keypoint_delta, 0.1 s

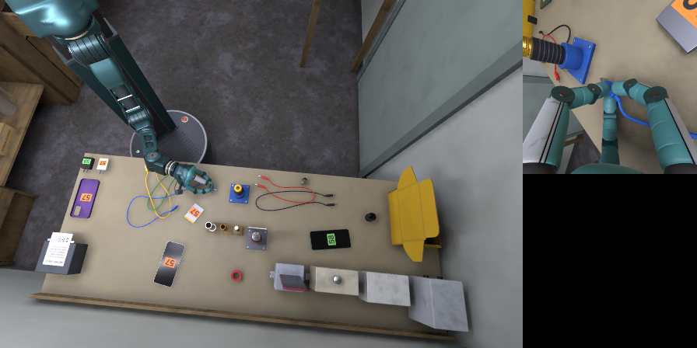R -202 1054 271, 75 59 -30, -55 81 22, 5, tips 0 -10 150, 10 6 151, -10 6 151. Base. Camera 1072, 1 95 30, 100 -1 0

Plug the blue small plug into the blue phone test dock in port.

R500499500502497499498504501t500499500i501500500m499500500 B500500500
